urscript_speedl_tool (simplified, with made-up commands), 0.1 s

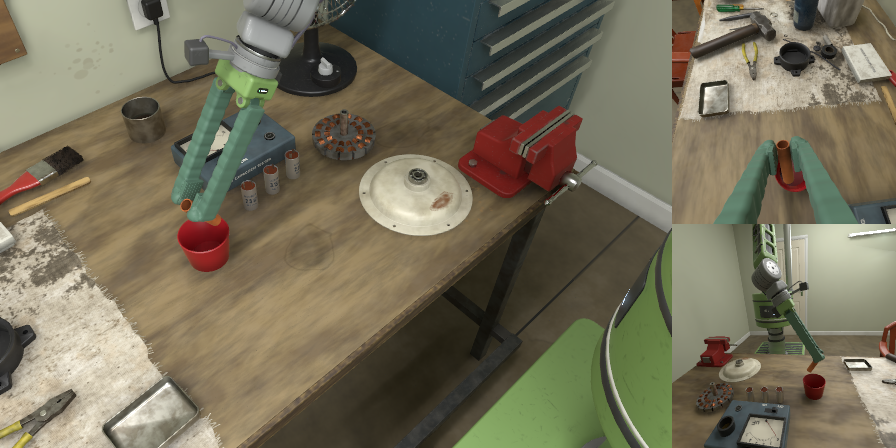R -204 613 587, -44 85 -30, -67 -9 74, 20. Camera 775, 0 75 66, 100 -1 0

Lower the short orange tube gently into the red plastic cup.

speedl(in_tool([-0.015, 0.068, 0.025, 0.04, 0.10, 0.44]), a=5)
rq_move(222)
